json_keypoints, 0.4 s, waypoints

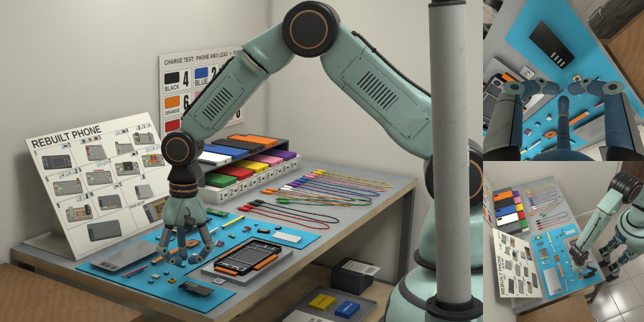R 474 185 42, -3 3 -100, 96 27 -2, 16, tips 0 -16 133, 14 8 132, -14 8 132. Base. Camera -320 1192 614, 53 -81 -26, -84 -55 1
{"arm": {"points": [477.2, 180.9, 162.2, 456.6, 180.3, 42.6, 490.9, 189.8, 42.0], "thumb": [0.0, -15.9, 132.6], "index": [13.7, 8.1, 132.1], "middle": [-13.5, 7.9, 132.1]}, "base": [0.0, 0.0, 0.000]}

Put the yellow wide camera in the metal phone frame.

{"arm": {"points": [491.3, 204.0, 162.1, 474.4, 197.8, 42.0, 509.0, 209.9, 42.1], "thumb": [0.0, -16.0, 132.8], "index": [14.0, 8.3, 132.2], "middle": [-14.1, 8.3, 132.5]}}
